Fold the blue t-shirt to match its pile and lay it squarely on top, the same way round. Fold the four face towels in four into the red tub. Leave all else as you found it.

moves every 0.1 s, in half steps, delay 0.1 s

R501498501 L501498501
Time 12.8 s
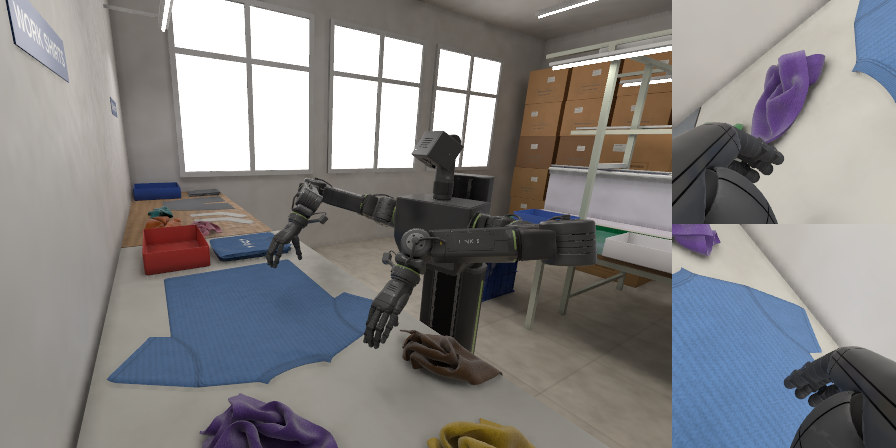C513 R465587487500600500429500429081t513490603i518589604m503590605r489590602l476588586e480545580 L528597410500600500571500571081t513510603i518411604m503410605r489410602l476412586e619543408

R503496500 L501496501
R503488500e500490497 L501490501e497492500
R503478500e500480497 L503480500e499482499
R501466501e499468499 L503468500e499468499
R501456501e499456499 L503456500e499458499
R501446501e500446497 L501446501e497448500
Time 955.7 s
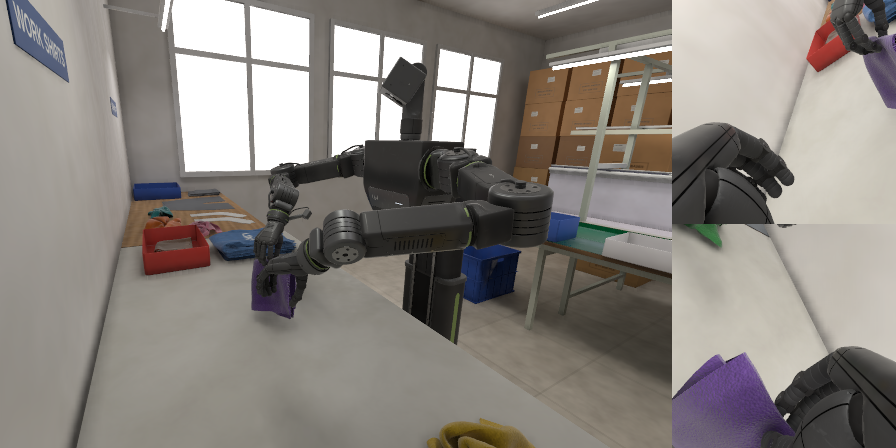C513 R458581467500600500466500406006t514533603i518551605m503551604r490546603l477548592e453530563 L476570397478597513583526451039t512487604i518435605m503435605r489435602l476433592e577524383

hold
hold
hold
hold
hold
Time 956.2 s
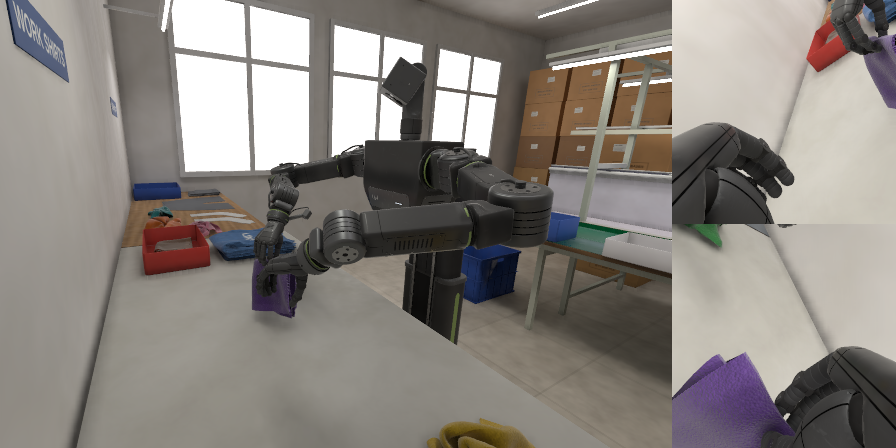C513 R458581467500600500466500406006t514533603i518551605m503551604r490546603l477548592e453530563 L476570397478597513583526451039t512487604i518435605m503435605r489435602l476433592e577524383

hold
hold
hold
hold
hold
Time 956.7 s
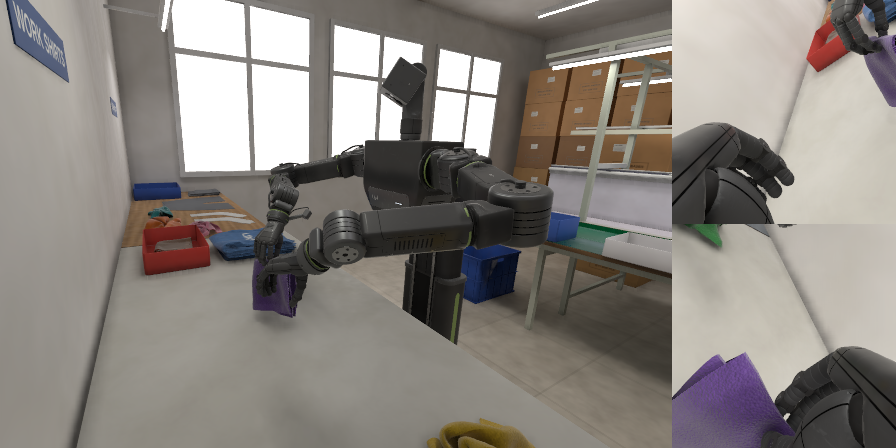C513 R458581467500600500466500406006t514533603i518551605m503551604r490546603l477548592e453530563 L476570397478597513583526451039t512487604i518435605m503435605r489435602l476433592e577524383

hold
hold
hold
hold
hold
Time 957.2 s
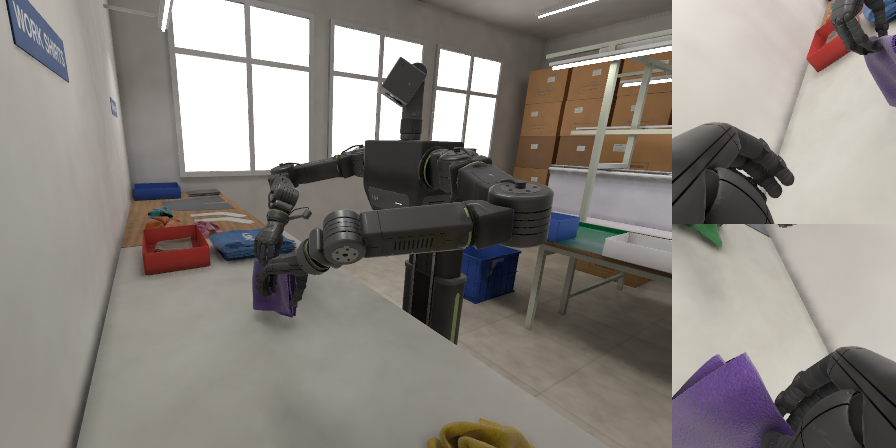C513 R458581467500600500466500406006t514533603i518551605m503551604r490546603l477548592e453530563 L476570397478597513583526451039t512487604i518435605m503435605r489435602l476433592e577524383

hold
hold
hold
hold
R496490513499510501500 L483494517497502497500
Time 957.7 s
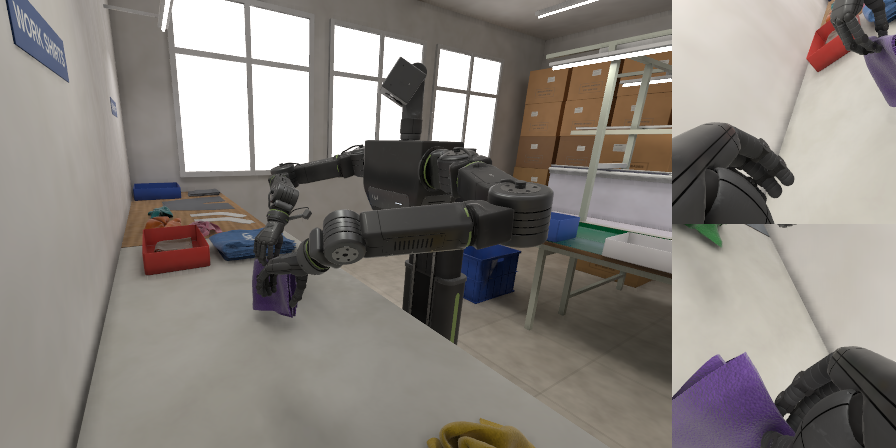C513 R458581467500600500466500406006t514533603i518551605m503551604r490546603l477548592e453530563 L476570397478597513583526451039t512487604i518435605m503435605r489435602l476433592e577524383

R491482524496518502500 L464490532496504493500
R484476534494524503500 L447486544493506490500
R481476537494526503500e503486531 L443484548493506490500
R481476537496528504500e503488528 L443484548493506490500
R484476534496528504500 L443484548493504490500
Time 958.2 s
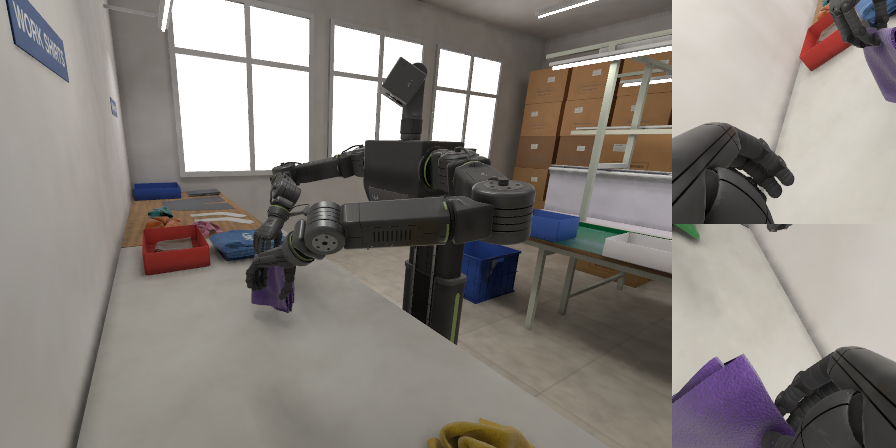C513 R455577472498600497452497412006t513533603i518551605m503551605r490546603l477548592e454529569 L467568404484598510583519448039t512487604i518435605m503435605r489435602l476433592e566522384

R484474534496528504500 L444484546493504490500
R484474534496528504500 L444484546493504490500
R482474536496526504500 L444484546493506490500
R482476536496526504500 L443484548493506490500
R482476536496526504500 L446484548493506490500
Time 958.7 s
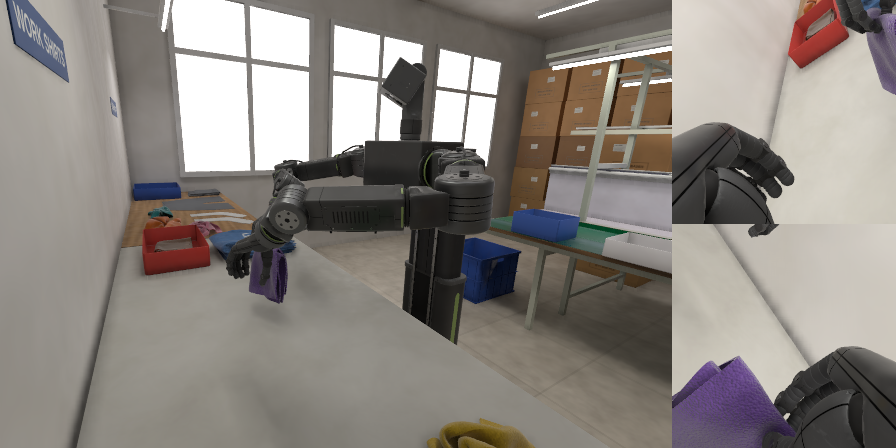C513 R451572478495600495438493422006t513533603i518551605m503551605r490547603l477548592e455527574 L456566412491599506582511444039t512487604i518435605m503435605r489435602l476433592e550519388

R484476534496528504500 L444484546491504492500
R484474534496528504500 L444484546491504492500
R484474534496528504500 L444484546493504490500
R484474534496528504500 L444484546493506490500
R484476534496528504500m501494498e503482520 L446486548493506490500
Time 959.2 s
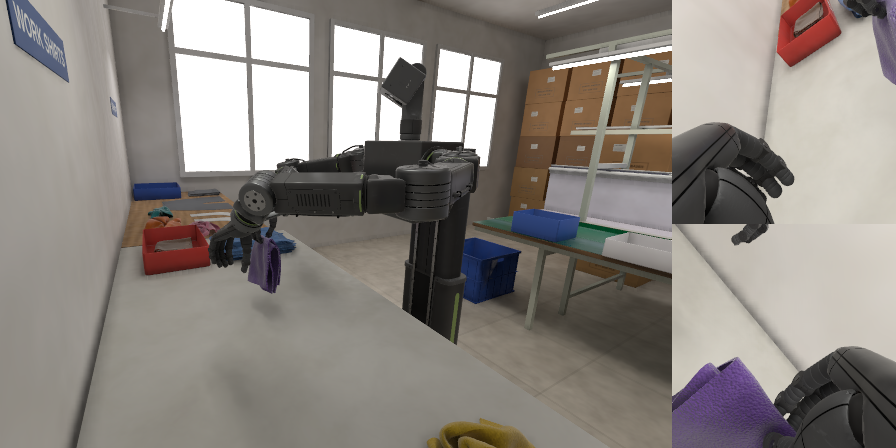C513 R447567485491599493424489436006t512533603i518551605m503551605r490547603l477548592e457526579 L445563421498600501581502441039t512487604i518435605m503435605r489435602l476433592e535516397

R487476534496526504500e502470516 L444486546493506490500
R485476533496526504500l500499500e500462517 L449486545493504493500
R491482524496518504500 L464488532496504496500
hold
hold
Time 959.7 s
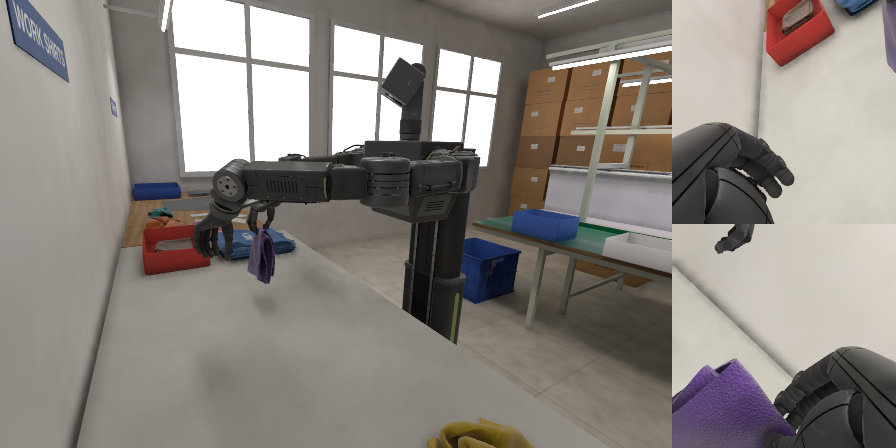C513 R444563492487599492415484450006t512533603i519551605m503552605r490547603l477547592e457521582 L434561430504600497578495438039t512487604i518435605m503435605r489435602l476433592e523514407

R503498500500502500500 L503498500
hold
hold
R503498500
hold
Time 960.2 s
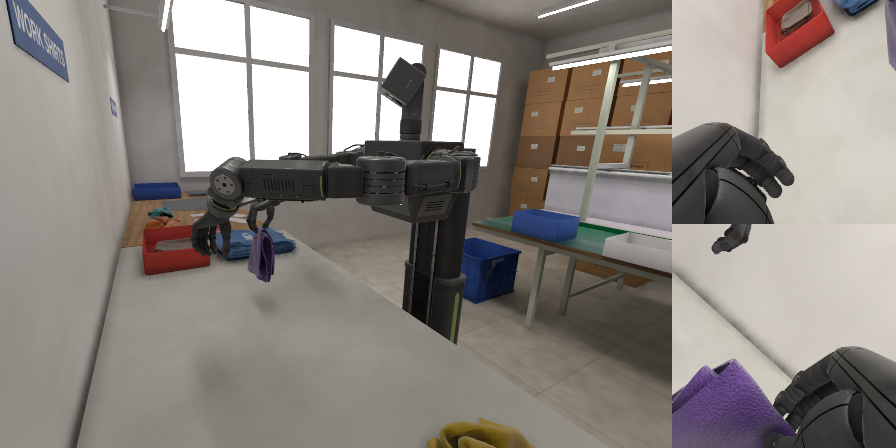C513 R444563492487599492414484451006t512533603i519551605m503552605r490547603l477547592e458521582 L434561430504600497578495438039t512487604i518435605m503435605r489435602l476433592e523514407

R504498498 L506498500
hold
R504498498
hold
hold
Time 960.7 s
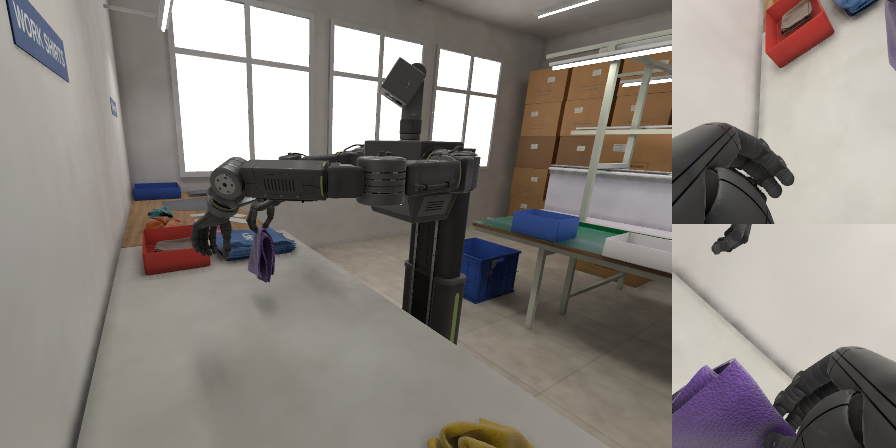C513 R444563491487599492414484451006t512533603i519551605m503552605r490547603l477547592e457521582 L434561430504600497578495438039t512487604i518435605m503435605r489435602l476433592e523514407

hold
hold
B500498500
B500494500
B501487500
B502479500
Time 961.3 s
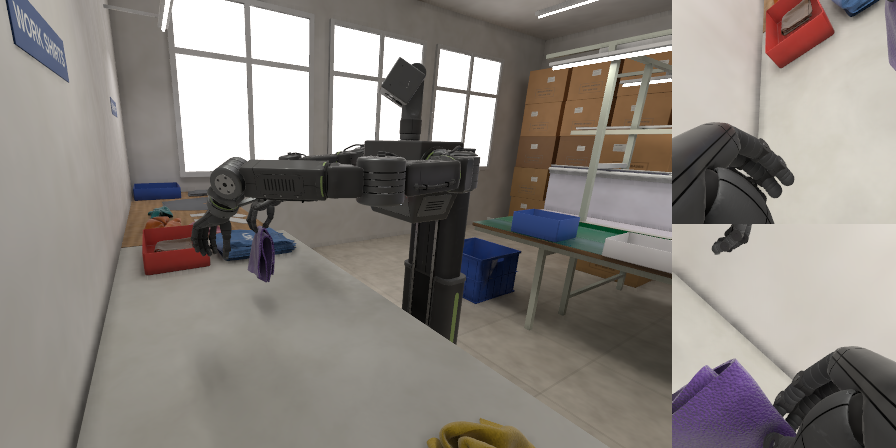C513 R444563492487599492414484451006t512533603i519551605m503552605r490547603l477547592e456521584 L434561431504600497578495438039t512487604i518435605m504435605r489435602l476433592e522514409

L500500506499500499500 B502471500
B503464500
B503458500
B504452500
B504447499
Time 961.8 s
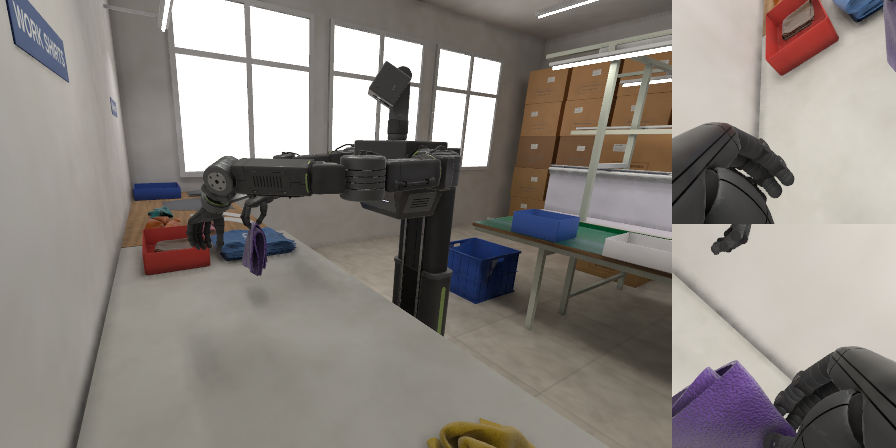C513 R433563507487599492414485451006t512533603i519551605m503552605r490547603l477547592e445521600 L424561445504600497578495438039t512487604i518435605m503435605r489435602l476433592e511514425

B505443499
B505439500
B505436500
R501498501 B505433500
B505432499
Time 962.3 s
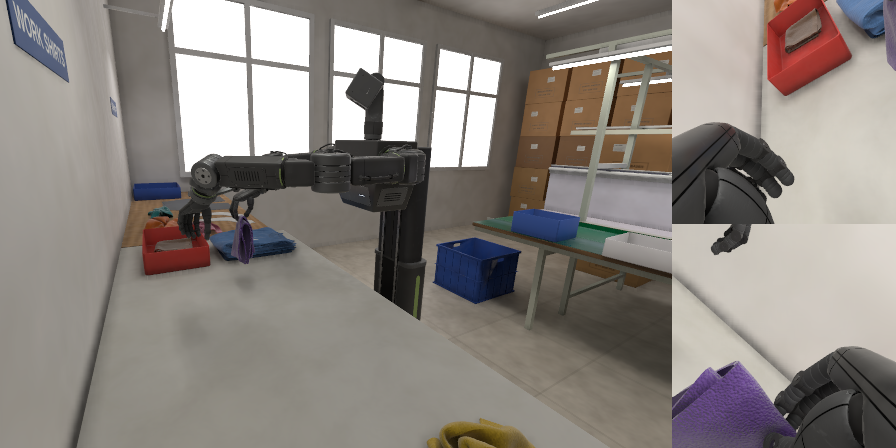C513 R414563536487599492414485451006t512533603i519551605m503552605r490547603l477547592e427521627 L404561475504600497578494438039t512487604i518435605m503435605r489435602l476433592e492514452

B505431500
B505431500
B506432500
B506434499
B505437499
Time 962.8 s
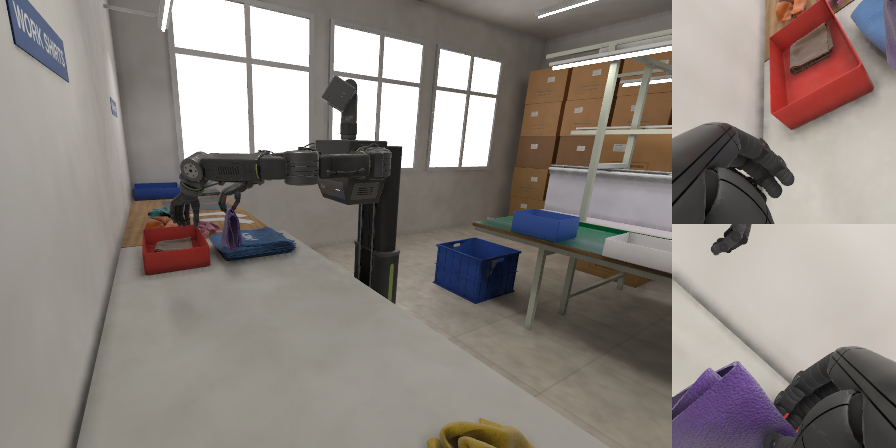C513 R394563566487599492414484451006t512533603i519551605m503552605r490547603l477547592e407521656 L383561505504600496578494438039t512487604i518435605m504435605r489435602l476433592e472514481

B504441500
B504445500
B504449500
B504455499
B503461500
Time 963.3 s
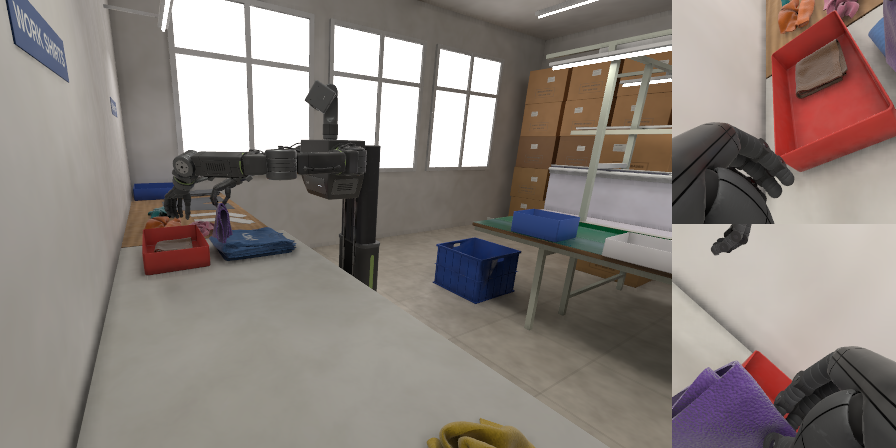C513 R378563590487599492414484451006t512533603i519551605m503552605r490547603l477547592e392521679 L368561528504600496578494438039t512487604i518435605m503435605r489435602l476433592e457514504

B503467500
B502474500
B502482500
B501489500
hold
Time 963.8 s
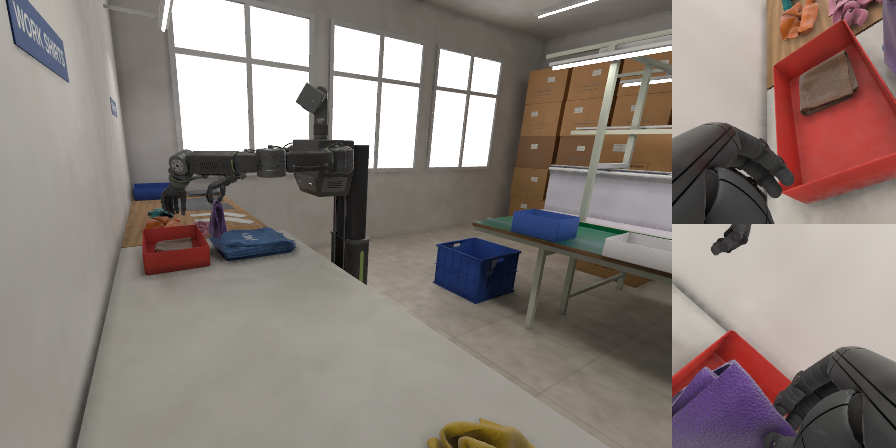C513 R371563599487599492414484451006t512533603i519551605m503552605r490547603l477547592e384521689 L361561538505600496578494438039t512487604i518435605m504435605r489435602l476433592e450514515

hold
hold
hold
hold
hold
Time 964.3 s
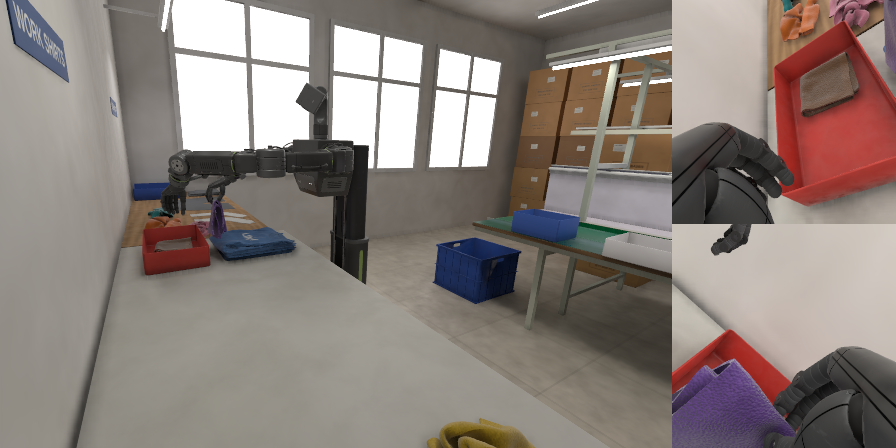C513 R371563599487599492414484451006t512533603i519551605m503552605r490547603l477547592e385521690 L361561538504600497578494438039t512487604i518435605m503435605r489435602l476433592e449514515

hold
hold
hold
hold
hold
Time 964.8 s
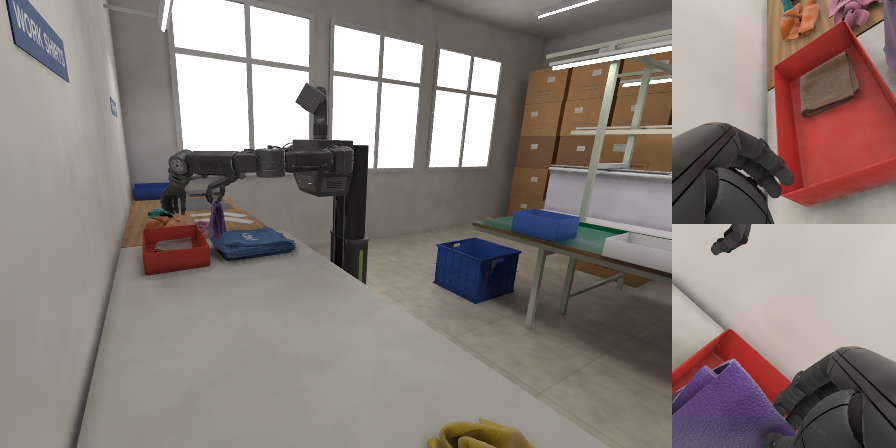C513 R371563600487599492414484451006t512533603i519551605m503552605r490547603l477547592e385521690 L361561538504600497578494437039t512487604i518435605m503435605r489435602l476433592e449514515

hold
hold
hold
hold
hold
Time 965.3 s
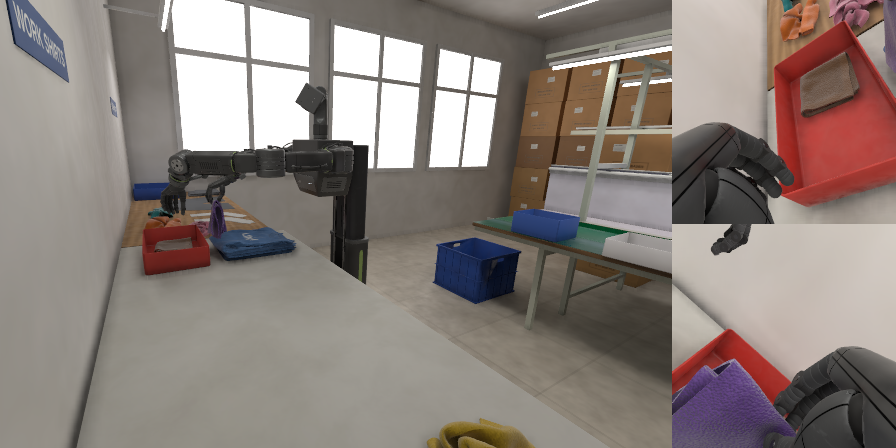C513 R371563600487599492414484451006t512533603i519551605m503552605r490547603l477547592e385521690 L361561538504600497578494438039t512487604i518435605m503435605r489435602l476433592e449514515

hold
hold
hold
hold
hold
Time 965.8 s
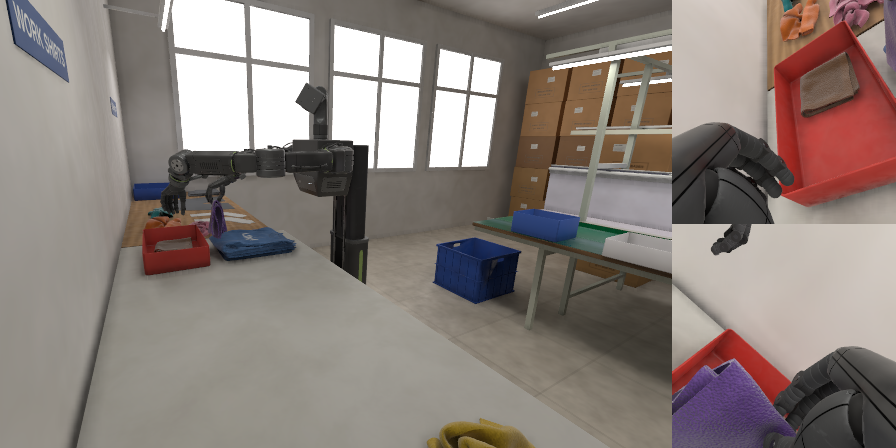C513 R371563600487599492414484451006t512533603i519551605m503552605r490547603l477547592e385521690 L361561538504600497578494438039t512487604i518435605m503435605r489435602l476433592e449514515

R503510503
R503520506
R503532508
R502534507
R502538504
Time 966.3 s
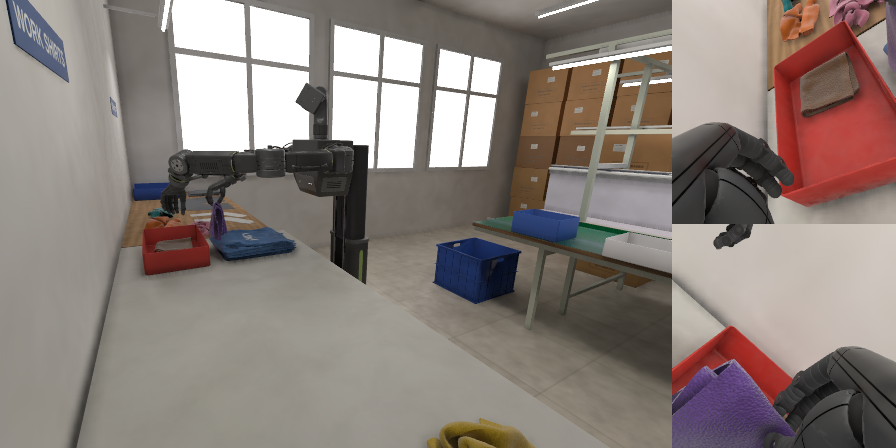C513 R371566600487599492414484451006t512533603i519551605m503552605r490547603l477547592e385523691 L361561538504600497578494437039t512487604i518435605m503435605r489435602l476433592e449514515

R500538500501500499500
R499540499
R496540496
R493540493501500499500
R489540492
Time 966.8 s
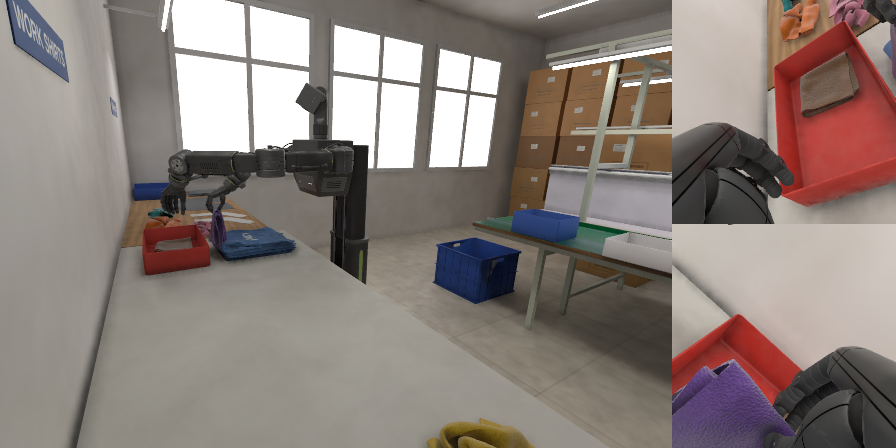C513 R370576600488599493414486451006t512533603i519551605m503552605r490547603l477547592e386527690 L361561538504600497578494438039t512487604i518435605m503435605r489435602l476433592e449514515

R481538488501500499500
R476538485
R473536482501500499500
R470534482e492508476
R471532481501500499500
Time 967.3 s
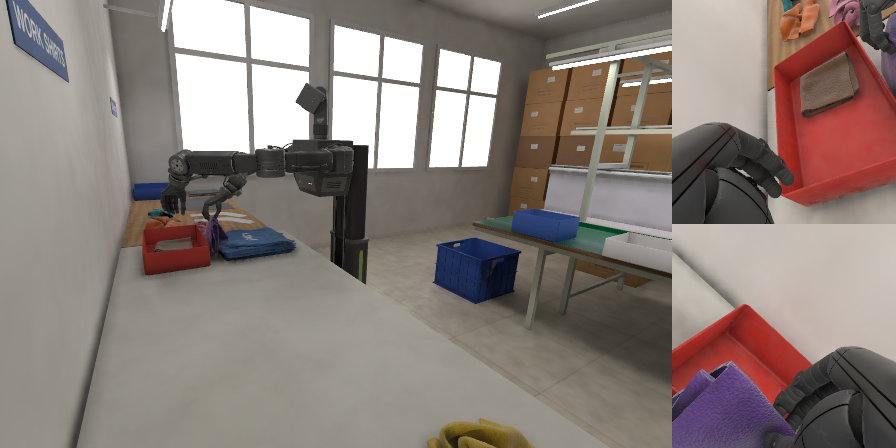C513 R365583598489599494414487451006t512533603i519551605m503552605r490547603l477547592e385530687 L361561538504600497578494438039t512487604i518435605m503435605r489435602l476433592e449514515

R471530484500500497500
R473526482501500496500
R471526484
R470524482503500497500
R470524482
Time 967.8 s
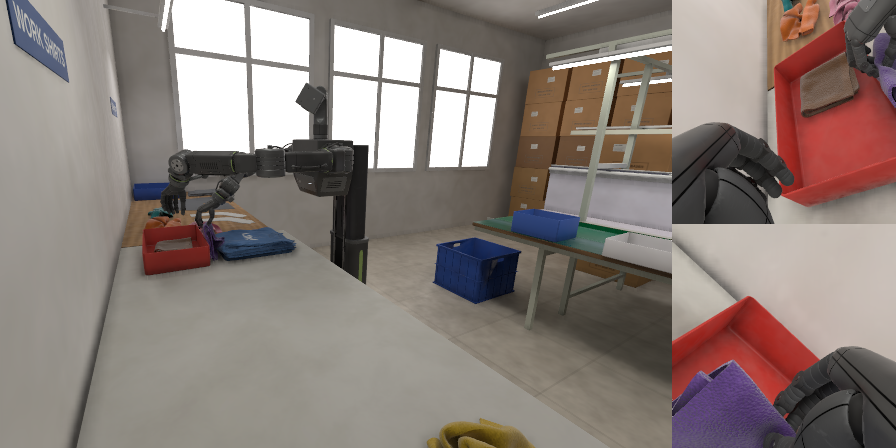C513 R359589594491599495413490451006t512533603i519551605m503552605r490547603l477547592e383531682 L361561538504600497578494438039t512487604i518435605m503435605r489435602l476433592e449514515

R468522481503500497500
R468522481
R467522479501502496500t503515494
R467522479
R467520479
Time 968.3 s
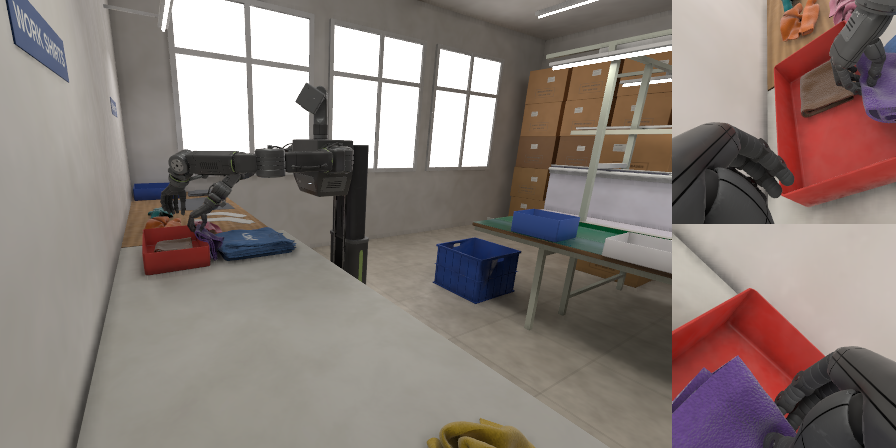C513 R351595590494600496413493451006t512533603i518551605m504552605r490547603l477547592e382533676 L361561538504600497578494438039t512487604i518435605m504435605r489435602l476433592e449514515

R467520479501500499500
R467518479503500497500e492500462
R467518479
R466514481503500497500
R467514479
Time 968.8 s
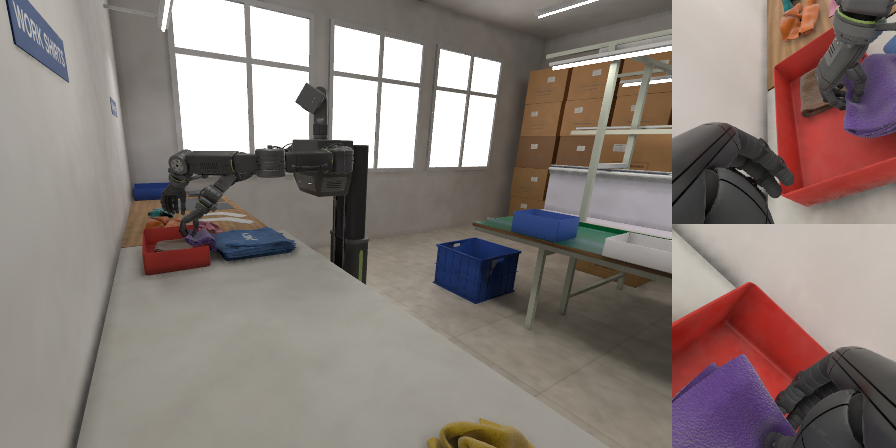C513 R345599586496600498413496451006t512533603i518551605m504551605r490547603l477547592e381534670 L361561538504600497578494438039t512487604i518435605m504435605r489435602l476433592e449514515

R466514481501500499500
R467516479500500497500
R464518480
R463518478501500499500
R463518478501500499500
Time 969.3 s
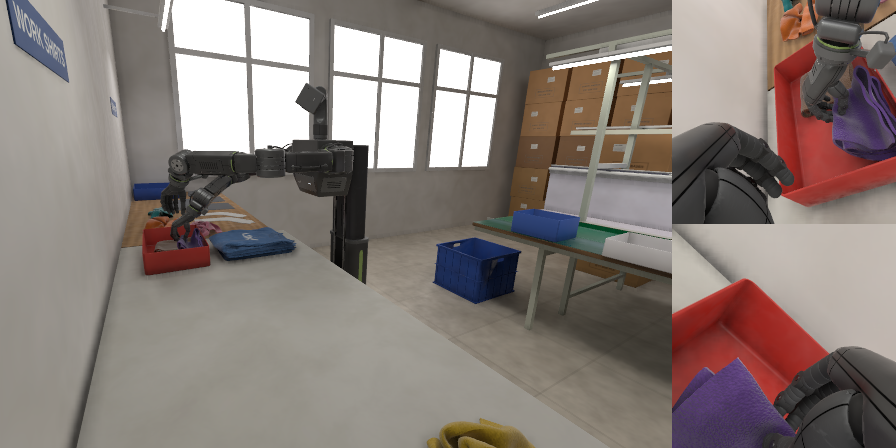C513 R337603582499600499413498451006t512532603i518551605m504551605r490547603l477547592e381536662 L361561538504600497578494438039t512487604i518435605m503435605r489435602l476433592e450514515

R463520478501500499500i499489497
R466524478501500499500
R467526479t502516493
R468530481t502517493i498489496m500494498r500498499l500499500
R470530482
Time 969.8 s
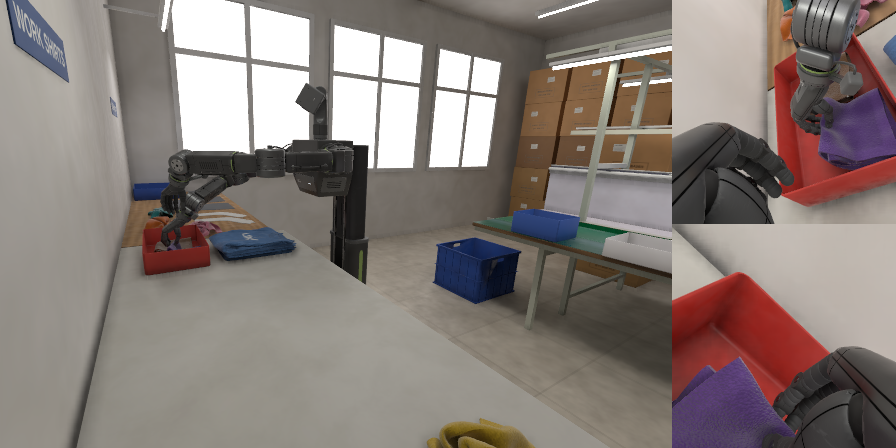C513 R330608577500600500413500450006t512532603i519550605m504551605r490547603l477547592e382538652 L361561538504600497578494438039t512487604i518435605m503435605r489435602l476433592e450514515

R474532484i499489496
R477532486
R480532489
R484530490
R490522493
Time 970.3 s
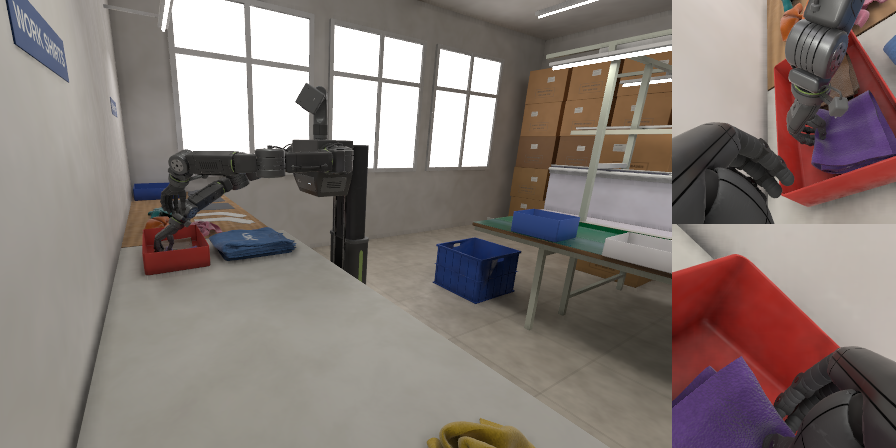C513 R324615574501600500413500450006t512532603i518550605m503551605r490546602l477546592e385542642 L361561538504600497578494438039t512487604i518435605m503435605r489435602l476433592e450514515

hold
hold
hold
hold
R500498500
R499500499499500501500t502512496i499492497m500496498r500501500l500502500
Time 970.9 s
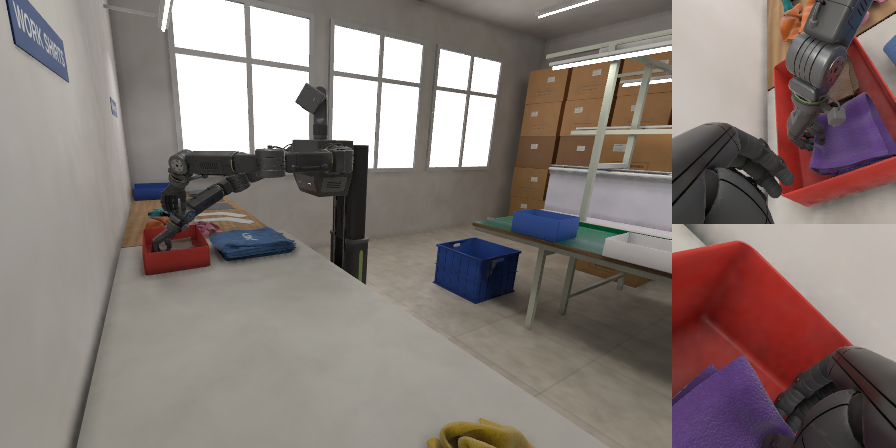C513 R322617573500600500413500451006t512532603i518550605m503551605r490546602l477546592e386543639 L361561538504600497578494438039t512487604i518435605m503435605r489435602l476433592e450514515

R497500497495500509500t501499500i499500499m500502500r500507500l500506500
R497502497490502519500t501495501i499502500l499507500
R496500499486502526500t501488501i500507500m500507500r500511499l499511500
R494498497484500529500t500488501i500507500m500507500r500507500l500509500e500512520
R493496496482500530500t500489501i500506500m500505500
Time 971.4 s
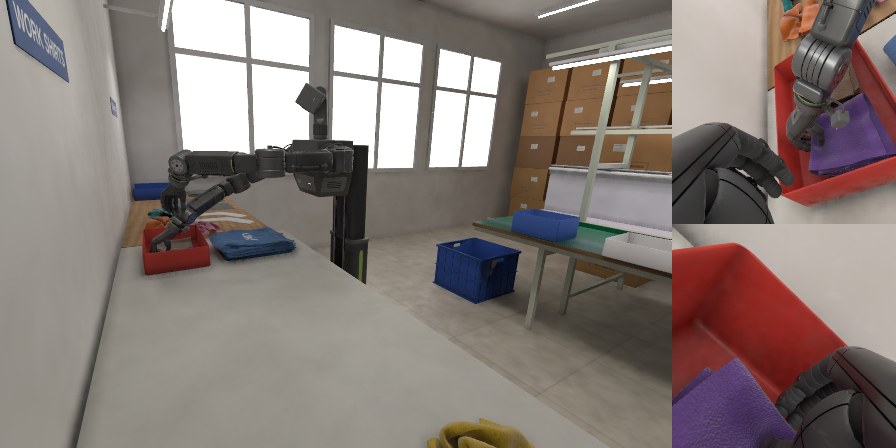C513 R320617572488599494413487452021t513523604i518556605m503557605r489557602l476557592e386545642 L361561538504600497578494437039t512487604i518435605m503435605r489435602l476433592e450514515

R494494494481498532500t500492500i500502500m500501500
R494494494482500530500t500495500
R496492496485500524500i500499500
R497486497489500517500t500501500
R500474500493500513500t500502500i500498500m500499500r500499500l500499500
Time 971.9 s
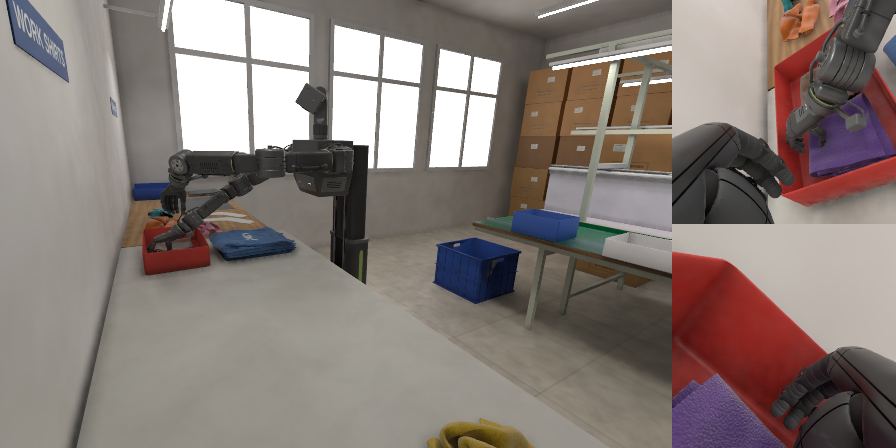C513 R318616571471594484418467454030t512516604i518558605m503558605r489558602l477560592e388550646 L361561538504600497578494437039t512487604i518435605m503435605r489435602l476433592e450514515

R509458505t500504500r500496500l500496500
R520444511t501509499i500495499m500497499r500494500l500494500
R532434519t500505500i500499500m500498500r500499500l500499500e479468557
R539428523t500504500i500497500r500497500l500497500
R542428523t499500500i500502500m500501500r500503500l500503500
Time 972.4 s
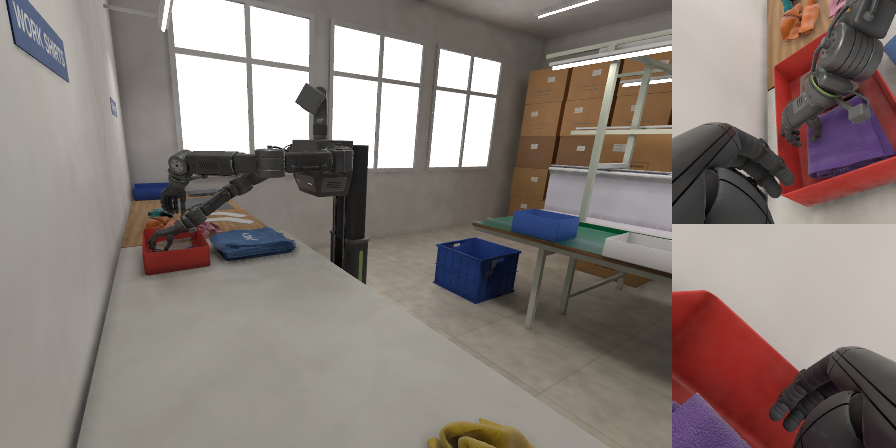C513 R321607572467593481419462455020t513523604i517555605m503555605r489554602l477556592e385546656 L361561538504600497578494437039t512487604i518435605m503435605r489435602l476433592e450514515

R540432522t500499500i500503500m500502500r500503500l500503500
R537436522i500503500r500504500
R537438522t500498500i500503500m500502500r500503500l500503500
R540442522i500501500
R543444525t500497500i500503500m500503500r500503500l500503500e494470541
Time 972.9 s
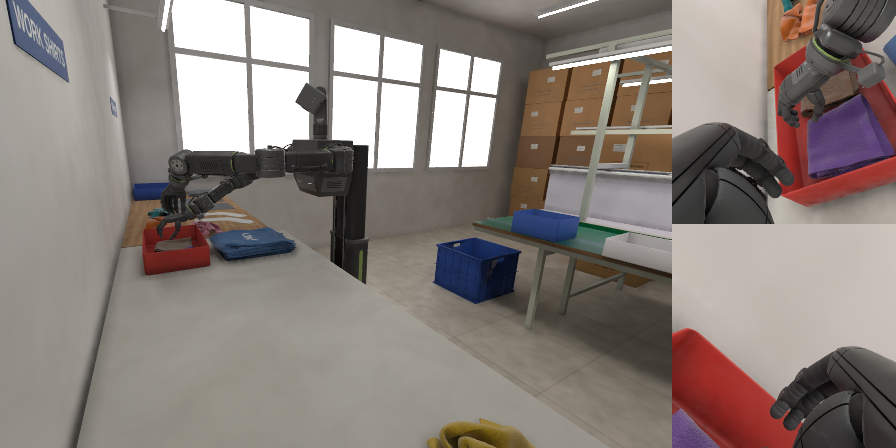C513 R329592577467593481419462455024t513521604i518558605m503558605r489558602l477560592e383541667 L361561538504600497578494437039t512487604i518435605m503435605r489435602l476433592e450514515

R547446526
R550448529501500499500t500497500i500503500m500503500r500503500l500503500
R553450531t500497500i500503500m500503500r500503500l500503500
R554452533501500496500t500497500l500503500
R559454537t500496500i500503500m500503500r500503500l500503500
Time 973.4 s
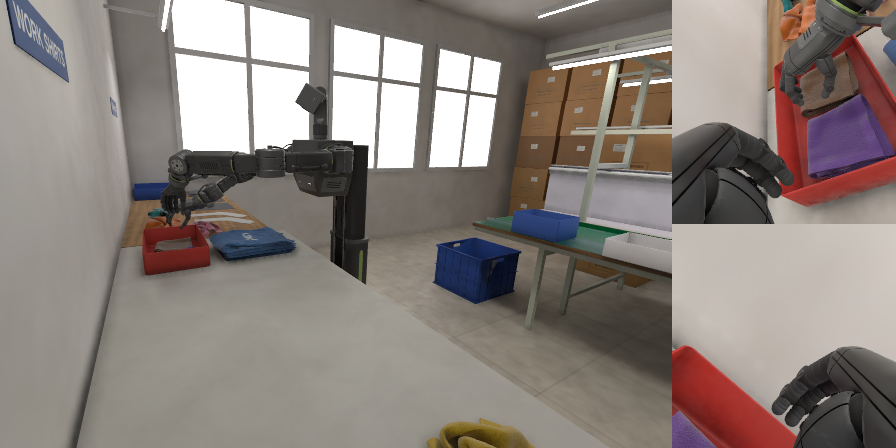C513 R339582583468593482419463455032t512517604i518562605m503562605r489562602l477564592e383536676 L361561538504600497578494437039t512487604i518435605m503435605r489435602l476433592e449514515

R562456540r500503500l500503500
R565456542503500497500t500496500i500504500m500504500r500504500l500504500
R566458544e508474544
R570460545503500497500t500496500i500504500m500504500r500504500l500504499
R570464545
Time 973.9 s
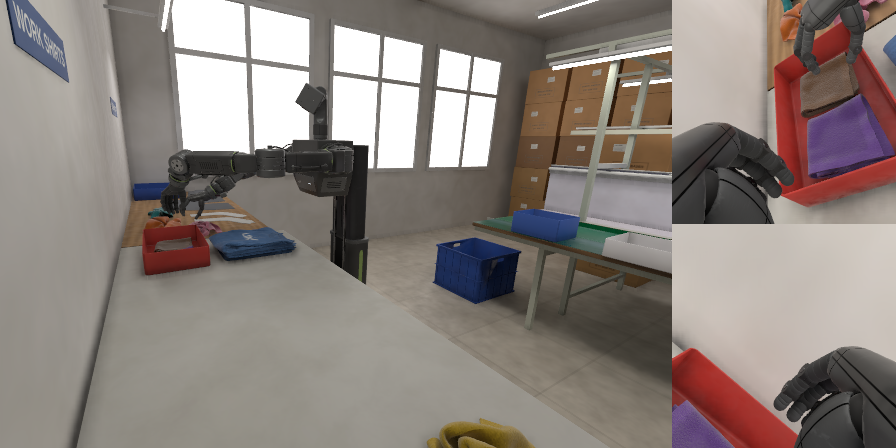C513 R350574591469593482419464454040t512513604i518566605m503566605r489566602l477568592e385531686 L361561538505600497578494437039t512487604i518435605m504435605r489435602l476433592e449514515

R553474534
hold
hold
hold
hold
